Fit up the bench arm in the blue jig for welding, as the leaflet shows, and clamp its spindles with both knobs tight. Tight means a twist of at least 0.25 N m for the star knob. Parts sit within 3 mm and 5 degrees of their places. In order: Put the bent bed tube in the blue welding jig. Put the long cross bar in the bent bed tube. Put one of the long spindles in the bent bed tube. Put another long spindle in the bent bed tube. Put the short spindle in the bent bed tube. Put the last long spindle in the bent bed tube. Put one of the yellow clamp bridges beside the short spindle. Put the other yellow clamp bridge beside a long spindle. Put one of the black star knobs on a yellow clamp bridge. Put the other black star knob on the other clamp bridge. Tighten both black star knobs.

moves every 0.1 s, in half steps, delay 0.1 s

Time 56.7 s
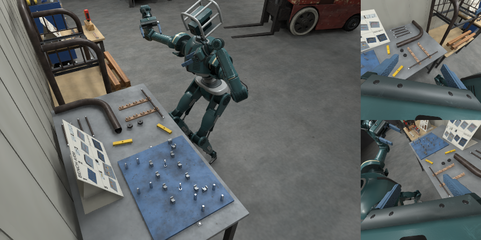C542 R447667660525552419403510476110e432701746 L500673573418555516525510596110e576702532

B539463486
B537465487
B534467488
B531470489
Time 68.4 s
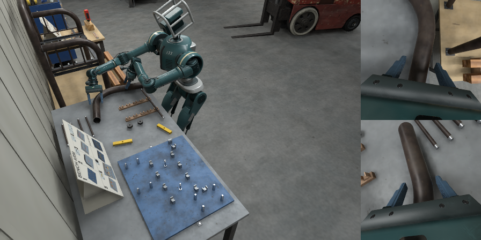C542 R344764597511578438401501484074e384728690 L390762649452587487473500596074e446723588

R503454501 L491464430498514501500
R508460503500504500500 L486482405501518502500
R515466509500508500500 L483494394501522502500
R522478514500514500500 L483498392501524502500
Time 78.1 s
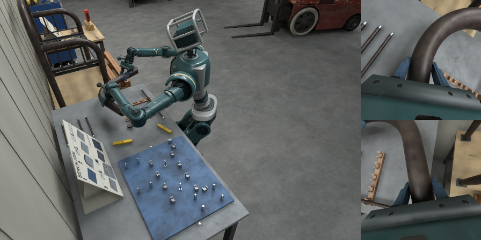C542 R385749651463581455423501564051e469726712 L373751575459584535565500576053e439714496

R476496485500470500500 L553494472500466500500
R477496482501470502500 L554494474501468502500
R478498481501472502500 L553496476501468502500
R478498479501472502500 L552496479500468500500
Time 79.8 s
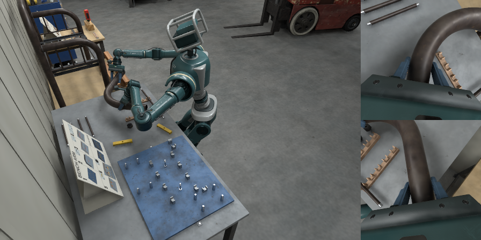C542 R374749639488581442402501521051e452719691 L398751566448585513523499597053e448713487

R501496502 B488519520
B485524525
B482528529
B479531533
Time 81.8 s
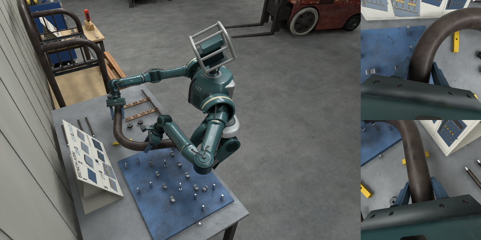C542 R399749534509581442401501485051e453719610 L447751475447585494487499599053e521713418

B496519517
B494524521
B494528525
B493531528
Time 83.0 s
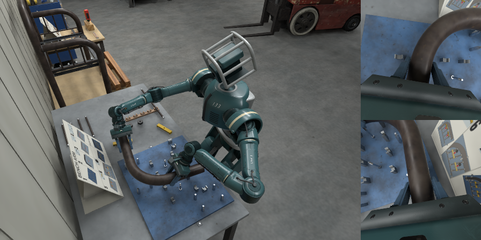C542 R421749470522581445407501464051e459719553 L482751422450585482465499594053e569713381

B493531529
B494528525
B495523521
B496519518
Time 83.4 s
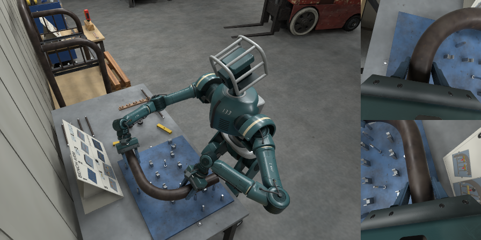C542 R436749443527581448411501455051e464719532 L501751401452585478456499590053e589713371

B497514514
B498510509
hold
hold
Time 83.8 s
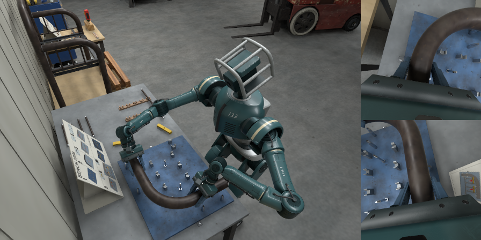C542 R443749432529581449413501451051e467719522 L509751393452585476453499588053e598713367

hold
R499520507498500501500 L501518506498500501500
R500544511 L499542507
R499554512 L498550510
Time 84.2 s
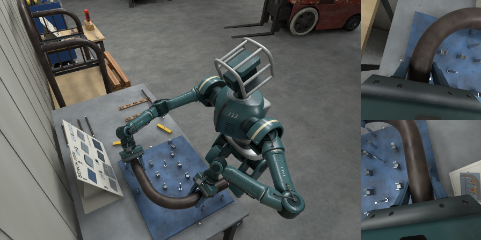C542 R443750432529581449413500451051e467720523 L509752393452584475453499588053e598713367

R499542507 L498540505
R502536505 L499534503498498501500
R503532503 L501530502
R503526503 L501524502
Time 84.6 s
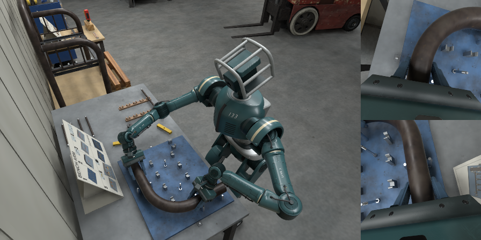C542 R442760434529581448413500452051e468725525 L509762395452584476453499589053e598718367

R504520498500500500500 L502522499
R505516498 L503520497
R505516496 L504520494
R505508498
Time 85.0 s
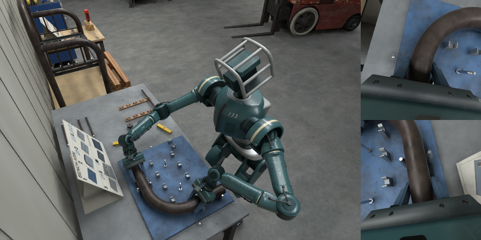C542 R442766434529581449413500452051e469727525 L509768396452584476454499589053e598720368

hold
L504498494
hold
R507502495500500500517 L503502492497498499515
hold
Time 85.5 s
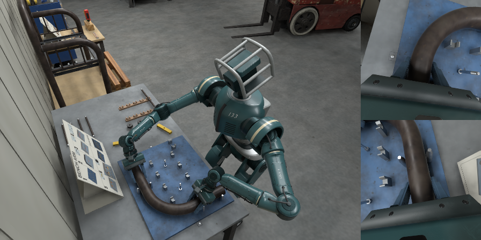C542 R442767434529581448412500452051e469728525 L509769396452584476454499589053e598720368

hold
hold
R499496503 L501498502
R500470500 L501476502
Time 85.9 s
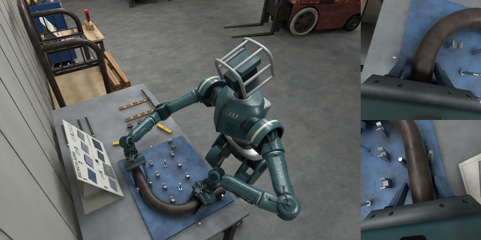C542 R443767434529581448413500452068e469728524 L509769395452584475453500588068e598720368

R499442503500500500470 L500450500
R499422512500502500500 L503430497
R496418521500508500500 L506422489
R496440535500520500500 L513424470501502502500e532460494
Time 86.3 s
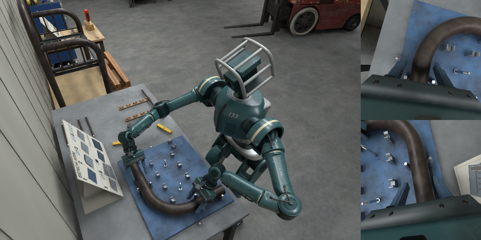C542 R443757435528581448412500452059e467724526 L509760394452584475453500588068e598717367

R494468546500532500500 L522432451501506502500e554452498
R493490558499538498500 L530444434501508502500e574460504
R493496562499540498500 L533458431501508502500
R492500567500540500500 L530470434501506502500
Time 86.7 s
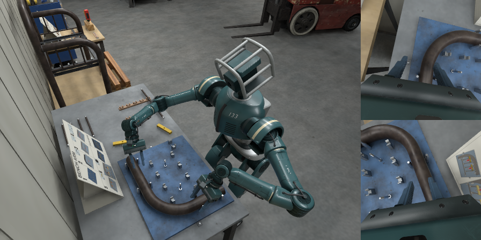C542 R442749444517581444404500471038e465723540 L513746385451584476456500590068e608709367

R493500569502540499500 L525476447500504500500
R490500570502540499500 L518482461500504500500
R491500568502540499500 L510488474
R491500568500540500500 L505494487
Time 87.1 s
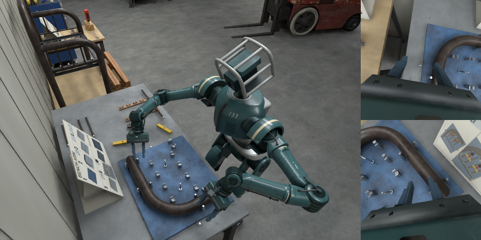C542 R440749458500581442400500500038e467724558 L518741374449583479460499592068e619705369

R491500569500540500500 L502498495
R490498572502540499500
R492500571501540497500 L500500500
R491500569501540497500
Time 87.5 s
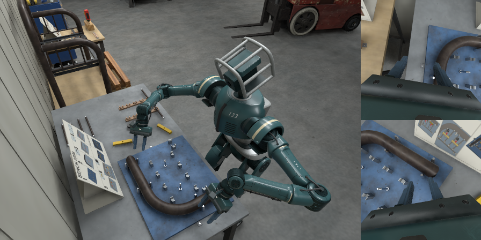C542 R438749473483581444404500529038e471723572 L519740372449583479460499592068e620705370

R492500571502540499500
R492498571502540499500
R494500570502540499500
R496502570500540500500
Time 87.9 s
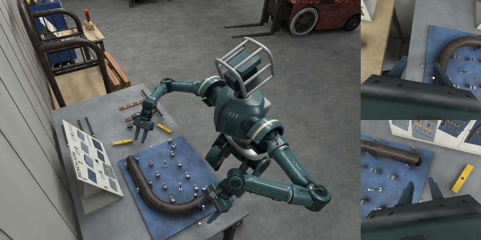C542 R436748488469582452417501556038e476720584 L519740372449583479460499592068e620705370

R496502570500540500500
R495500568502540499500
R495502568502540499500
R497502567501540497500
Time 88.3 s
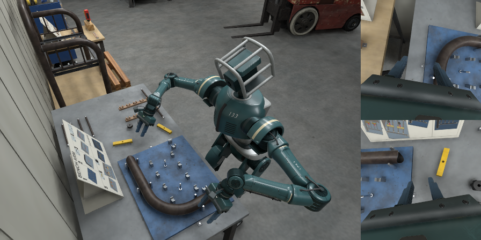C542 R435749501457582462434501575038e482716593 L519740372449583479460499592068e620705370

R500502568501540497500
R501502565502540499500
R501502567502540499500
R501502572500540500500
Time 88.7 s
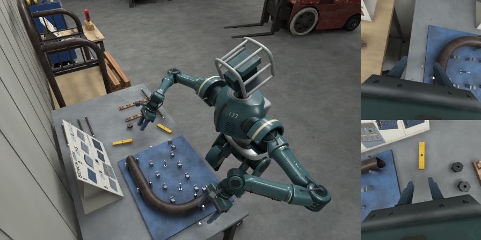C542 R435749517448583478462501592038e487712599 L519740372449583479460499592068e620705370

R504504577500540500500
R505504581501540497500
R508506582501540497500
R508506582501540497500
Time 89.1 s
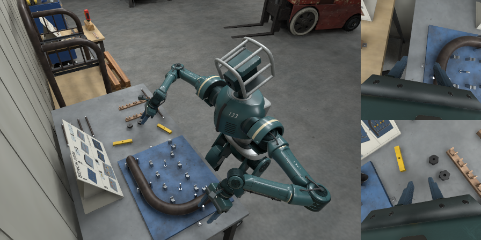C542 R435750530445583492486501599038e494706606 L519740372449583479460499592068e620705370

R510506581502540499500
R511506578502540499500
R513506578500540500500
R514508575499540498500
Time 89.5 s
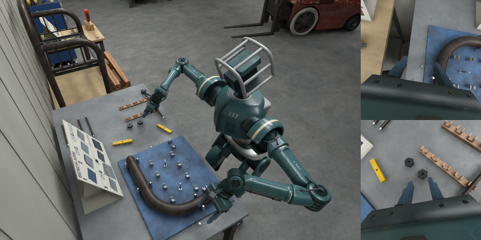C542 R437751549446583510519500598038e501698610 L519740372449583479460499592068e620705370

R515508574499540498500e530482513
R516508571501540497500e527482512
R517508573502540499500e526480510
R516508571502540499500
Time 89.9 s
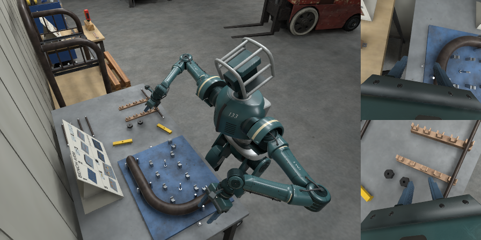C542 R441753565452584525547501588038e508693613 L519740372449583479460499592068e620705370

R516508571499540498500
R519508573499540498500
R518508571500540500500
R517510567500540500500
